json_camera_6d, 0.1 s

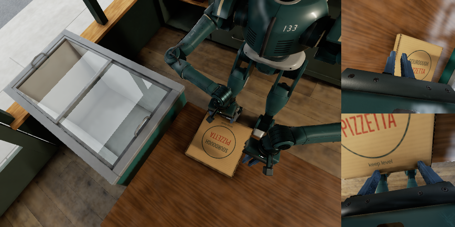R 244 17 969, 21 41 89, -87 -34 36, 90. L 300 187 785, -17 55 82, -88 -46 13, 14. Base. Camera 1800, -20 -42 -88
{"right": {"position": [0.244, 0.017, 0.969], "rotation": [-0.449, 0.846, -0.288, -0.868, -0.337, 0.364], "gripper": 0.090}, "left": {"position": [0.300, 0.187, 0.785], "rotation": [-0.443, 0.699, -0.562, -0.881, -0.456, 0.126], "gripper": 0.014}, "base": [0.000, 0.000, 0.000]}

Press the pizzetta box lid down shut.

{"right": {"position": [0.248, 0.024, 0.983], "rotation": [-0.448, 0.846, -0.290, -0.869, -0.336, 0.363], "gripper": 0.090}, "left": {"position": [0.357, 0.158, 0.773], "rotation": [-0.455, 0.690, -0.563, -0.881, -0.443, 0.168], "gripper": 0.014}, "base": [0.000, 0.000, 0.000]}
